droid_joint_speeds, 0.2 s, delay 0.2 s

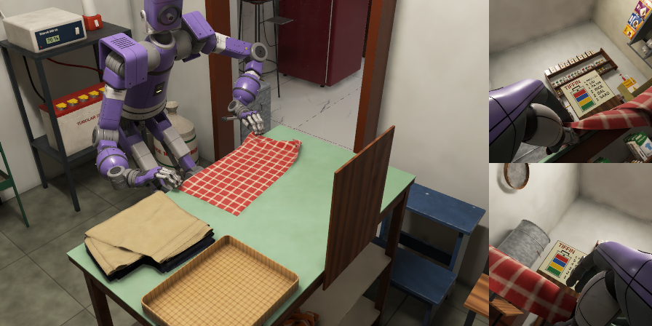R joints 18 17 28 97 120 -47 -95, 489 -327 795, 80 33 -50, 46 19 87, 50, tips 15 14 124, 21 79 125, 4 79 125, -12 80 122. L joints 82 62 -109 118 -78 -61 132, 474 136 805, 77 -35 -53, -48 23 -85, 0, tips 15 -49 124, 20 -64 126, 4 -60 126, -12 -51 120. Torso joints 351. Base. Camera 1577 -1178 1766, -56 63 -54, 75 66 -2

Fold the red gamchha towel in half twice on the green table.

[-0.01, -0.01, 0.02, -0.03, 0.02, -0.04, -0.03, 0.41, -0.001, -0.014, 0.000, 0.000, 0.005, 0.000, 0.000, 0.005, 0.000, 0.000, 0.005, 0.000, 0.00, 0.00, 0.00, 0.00, 0.00, 0.00, 0.00, 1.00, 0.000, 0.000, 0.000, 0.000, 0.000, 0.000, 0.000, 0.000, 0.000, -0.001, 0.017, -0.006, 0.000, 0.000, 0.000, 0.00]
